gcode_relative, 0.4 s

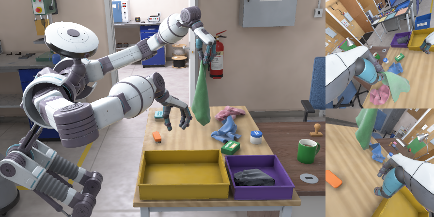R 640 -163 145, 0 0 -100, 91 41 0, 40, tips 21 28 153, 30 88 154, 6 89 155. L 803 133 374, 0 0 -100, -73 68 0, 0, tips 22 -45 154, 32 -63 155, 6 -61 155. Base. Camera 621 -1490 757, -3 93 -37, 100 2 -3

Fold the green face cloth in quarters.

T1 G91 G1 X-1.7 Y-0.8 Z0.3
T2 G91 G1 X4.2 Y-11.6 Z0.7 A-0.1 B-0.1 C-1.4 S0.6
